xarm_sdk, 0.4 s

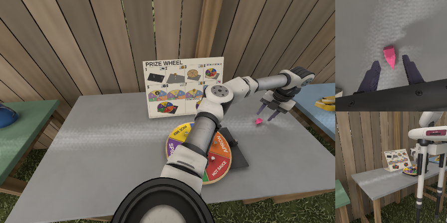R 630 -540 63, 0 2 -100, -82 -57 -1, 44. Base. Camera 249 -7 549, 68 -6 -73, -9 -100 0
arm.set_servo_cartesian([630.3, -540.4, 62.6, -179.4, 0.7, -55.6])
arm.set_gripper_position(343)
base.move(0.0, 0.0, 0.0)

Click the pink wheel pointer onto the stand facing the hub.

arm.set_servo_cartesian([633.4, -544.1, 60.1, -179.3, 0.1, -56.0])
base.move(-0.1, -0.2, 0.0)
